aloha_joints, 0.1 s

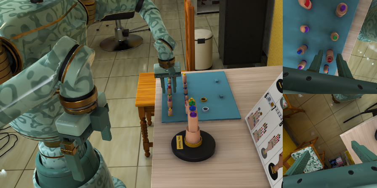R joints 93 69 -64 111 149 -141 97, 440 -363 1045, 0 0 -100, 0 100 0, 110. L joints 80 69 -102 120 -136 80 -40, 385 320 783, 2 0 -100, -96 -28 -2, 36. Torso joints 281. Base. Camera 741 -744 1463, -36 77 -52, 93 36 -11
[1.402, 1.203, -1.772, 2.088, -2.367, 1.395, -0.703, 0.32, 1.623, 1.200, -1.118, 1.932, 2.603, -2.454, 1.685, 1.00, 0.281, 0.000, 0.000, 0.000]

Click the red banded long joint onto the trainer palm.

[1.401, 1.202, -1.771, 2.085, -2.366, 1.394, -0.703, 0.00, 1.622, 1.200, -1.118, 1.932, 2.603, -2.454, 1.685, 1.00, 0.281, 0.000, 0.000, 0.000]
